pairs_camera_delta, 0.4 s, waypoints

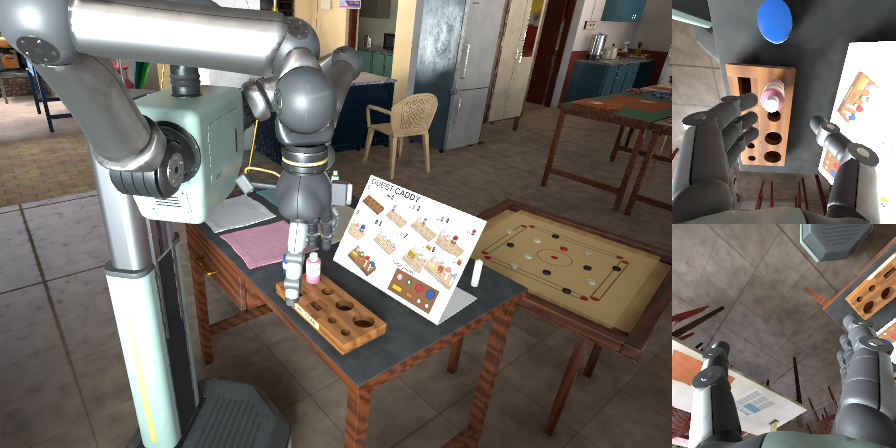R -47 57 656, -4 89 45, 13 -44 89, 126, tips 0 -75 145, 23 74 147, 0 74 147, -23 74 147. L -48 34 1259, -3 90 44, 80 -25 55, 61, tips 0 40 145, 23 -38 146, 0 -38 147, -23 -38 147. Base. Camera 1565, 4 -89 -45

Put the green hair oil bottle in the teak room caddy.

R: position x=+0 y=+0 z=+0 rotation rx=-0.1 ry=+0.0 rz=+0.0 | L: position x=+9 y=-11 z=+1 rotation rx=+0.1 ry=+0.0 rz=+0.1 grip=-1 thumb thumb_x=+0 thumb_y=+0 thumb_z=+0 middle middle_x=+0 middle_y=+0 middle_z=+0 ring ring_x=+0 ring_y=+0 ring_z=+0 | base forward=+0 left=+0 turn_left=+0.0
